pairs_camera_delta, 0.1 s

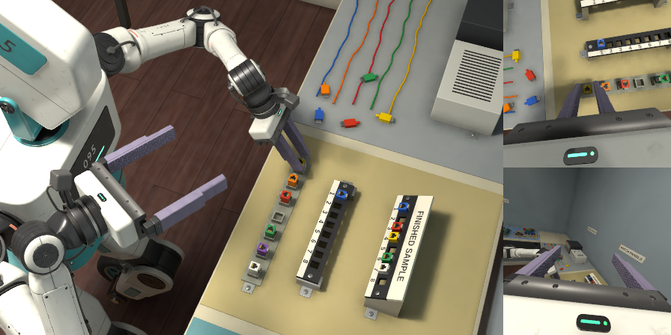R -91 -13 1044, 79 -48 39, 61 56 -56, 128. L 111 -20 1551, 47 63 62, -37 77 -51, 33. Camera 1329, -2 -56 -83

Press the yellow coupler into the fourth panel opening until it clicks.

R: position x=+0 y=+0 z=+0 rotation rx=+0.0 ry=+0.1 rz=+0.1 | L: position x=+0 y=+3 z=+4 rotation rx=+0.0 ry=+0.1 rz=+0.0
